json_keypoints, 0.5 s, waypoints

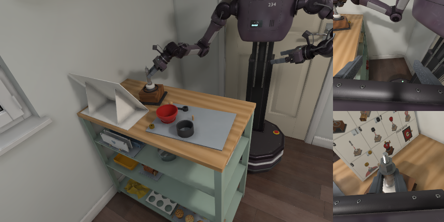R 516 -569 1047, 54 -62 -57, -75 -66 0, 21. L 289 104 1088, -31 -88 -36, -95 33 0, 110. Base. Camera 1443 98 1574, -69 -44 -58, -44 89 -15
{"right": {"points": [451.2, -494.7, 1115.3, 531.3, -555.4, 1046.6, 500.4, -582.4, 1046.6]}, "left": {"points": [325.4, 209.8, 1130.6, 227.3, 125.1, 1088.0, 350.2, 82.6, 1087.9]}, "base": [0.0, 0.0, 0.000]}

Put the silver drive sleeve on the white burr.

{"right": {"points": [450.4, -495.1, 1114.9, 537.4, -549.4, 1046.0, 493.7, -588.1, 1046.1]}, "left": {"points": [325.6, 209.7, 1130.6, 227.5, 124.9, 1088.0, 350.4, 82.4, 1087.9]}, "base": [0.0, 0.2, 0.000]}
